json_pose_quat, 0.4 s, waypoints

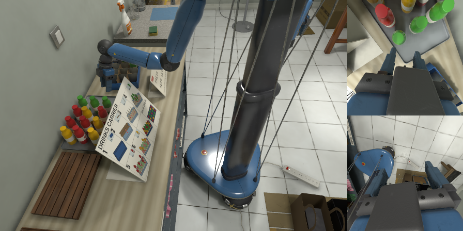R 321 -495 975, 0 0 -100, 0 -100 0, 94. L 243 672 963, -14 28 -95, 90 44 0, 44. Base. Camera -736 491 1761, 64 -11 -76, -25 -96 -7
{"right": {"position": [0.321, -0.495, 0.975], "rotation": [0.000, 1.000, 0.000, -0.001], "gripper": 0.094}, "left": {"position": [0.243, 0.672, 0.963], "rotation": [0.136, -0.521, -0.838, -0.083], "gripper": 0.044}, "base": [0.000, 0.000, 0.000]}

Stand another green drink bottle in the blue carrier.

{"right": {"position": [0.321, -0.495, 0.974]}, "left": {"position": [0.209, 0.694, 0.954], "rotation": [0.141, -0.506, -0.847, -0.083]}}
